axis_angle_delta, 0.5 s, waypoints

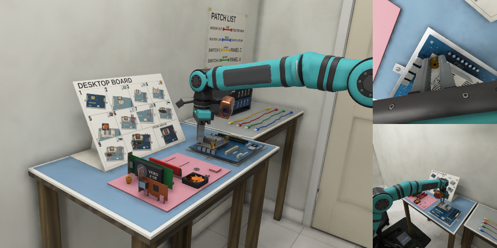R 916 -108 848, 0 0 -100, 69 -72 0, 15. Base. Camera 331 849 1225, 54 -79 -28, -82 -57 6

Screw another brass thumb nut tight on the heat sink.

position: 0.0 0.0 0.0; rotation: 0.05 0.01 -1.00 0.9; gripper: 3.0
base: 0.0 0.0 0.0
